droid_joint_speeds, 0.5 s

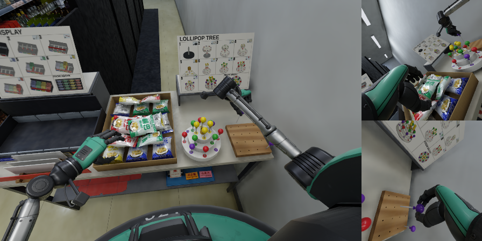R joints 23 31 -26 92 -11 -101 41, 474 -383 181, -32 -41 -85, 79 -61 0, 19, tips 15 30 124, 24 63 125, 6 64 125, -10 42 56, -22 42 51. L joints -26 23 4 121 75 -39 -58, 388 161 187, 44 -36 -82, -62 54 -57, 64, tips 15 -7 124, 21 -86 125, 4 -86 125, -12 -87 121, -27 -89 109. Torso joints 428. Base. Camera 77 -16 676, 62 -13 -77, -21 -98 0

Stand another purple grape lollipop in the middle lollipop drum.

[0.37, -0.44, -0.34, -0.34, -0.15, -0.08, 0.05, 0.96, 0.000, 0.000, 0.000, 0.000, 0.000, 0.000, 0.000, 0.000, 0.000, 0.000, 0.000, 0.000, 0.000, 0.000, 0.000, 0.00, 0.00, 0.00, 0.00, 0.00, 0.00, 0.00, 0.34, 0.000, 0.000, 0.000, 0.000, 0.000, 0.000, 0.000, 0.000, 0.000, 0.000, 0.000, 0.000, 0.000, 0.000, 0.000, 0.000, 0.000, 0.000, 0.000]
